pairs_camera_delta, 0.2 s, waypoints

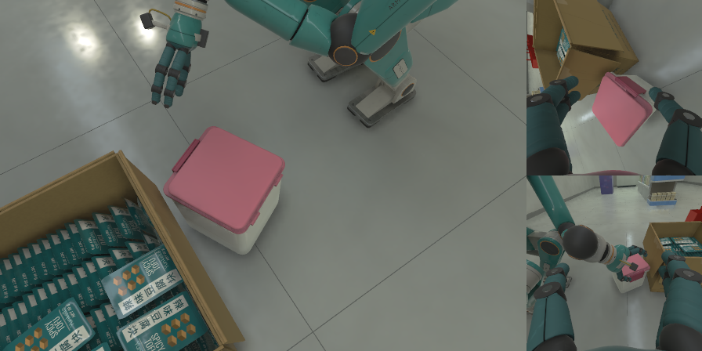R -223 -397 661, 61 79 -6, -78 57 -27, 126, tips 0 -75 146, 12 74 147, -12 74 147. L -180 -162 738, -30 89 34, 5 -34 94, 100, tips 0 59 145, 12 -58 147, -12 -58 147. Camera 912, -1 -45 -89

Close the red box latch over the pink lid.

done
